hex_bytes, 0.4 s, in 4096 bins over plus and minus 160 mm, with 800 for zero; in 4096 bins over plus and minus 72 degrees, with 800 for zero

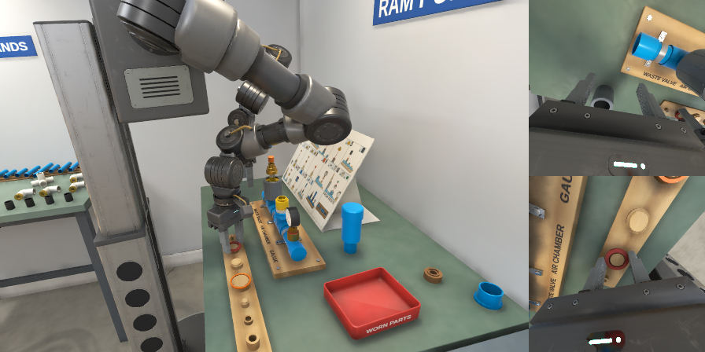R -113 461 654, 0 100 0, -62 0 -78, 40. L -84 388 925, 0 100 0, 30 0 -95, 74. Base. Camera 491, -2 38 92, 100 6 0

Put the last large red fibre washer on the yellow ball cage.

84C757671800800800ABF800800800800800800536800800800
